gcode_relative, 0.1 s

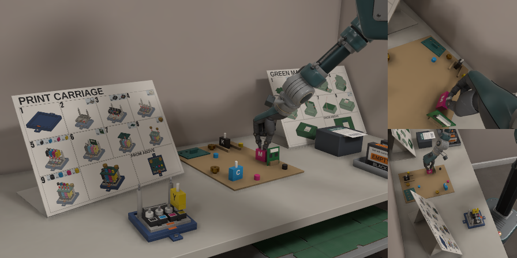R 389 -514 61, 1 -1 -100, 91 -42 1, 0, tips 15 38 124, 17 56 125, 6 44 67, -10 38 59, -21 39 54. Base. Camera 53 692 445, 42 -87 -26, -90 -44 1

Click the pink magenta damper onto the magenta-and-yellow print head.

G91 G1 X0.1 Y3.9 Z14.1
